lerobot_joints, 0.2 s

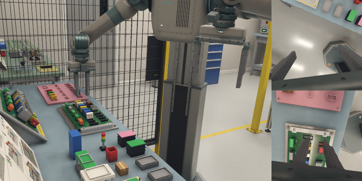R joints 16 53 -32 125 54 -100 168, 422 -343 81, 0 0 -100, -86 51 0, 39. L joints 77 58 -71 114 -93 100 -125, 542 334 298, 0 0 -100, 0 -100 0, 128. Torso joints 884. Base. Camera 1381 531 514, -82 -48 -30, -52 86 4
{"right_j1.pos": 16.1, "right_j2.pos": 53.2, "right_j3.pos": -32.3, "right_j4.pos": 125.1, "right_j5.pos": 54.1, "right_j6.pos": -100.4, "right_j7.pos": 167.8, "right_grip.pos": 30, "left_j1.pos": 76.7, "left_j2.pos": 57.9, "left_j3.pos": -70.6, "left_j4.pos": 114.0, "left_j5.pos": -93.2, "left_j6.pos": 100.0, "left_j7.pos": -125.4, "left_grip.pos": 100, "t1.pos": 884.1, "forward.pos": 0.0, "left.pos": 0.0, "turn_left.pos": 0.0}

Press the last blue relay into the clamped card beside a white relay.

{"right_j1.pos": 6.6, "right_j2.pos": 63.4, "right_j3.pos": -27.7, "right_j4.pos": 128.1, "right_j5.pos": 57.2, "right_j6.pos": -91.6, "right_j7.pos": 166.1, "right_grip.pos": 30, "left_j1.pos": 76.7, "left_j2.pos": 57.9, "left_j3.pos": -70.6, "left_j4.pos": 113.9, "left_j5.pos": -93.2, "left_j6.pos": 100.1, "left_j7.pos": -125.4, "left_grip.pos": 100, "t1.pos": 883.8, "forward.pos": 0.0, "left.pos": -0.2, "turn_left.pos": 0.0}
